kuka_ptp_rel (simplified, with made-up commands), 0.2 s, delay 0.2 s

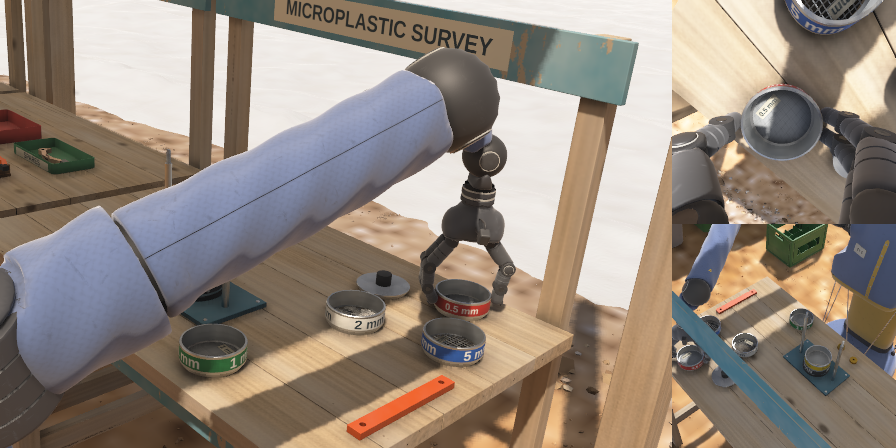R joints 115 17 -132 63 -70 36 3, 992 -219 37, 0 0 -100, -65 76 0, 101, tips 0 -66 177, 15 57 178, -15 58 178. Torso joints 468. Base. Camera -196 -837 652, 74 58 -36, 64 -76 9

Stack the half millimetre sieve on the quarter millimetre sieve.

GRIP(82.8)
SET_thumb({thumb_x 0.0, thumb_y 11.8, thumb_z -0.1})
SET_index({index_x 0.0, index_y -3.9, index_z -0.4})
SET_middle({middle_x 0.0, middle_y -2.2, middle_z 0.0})
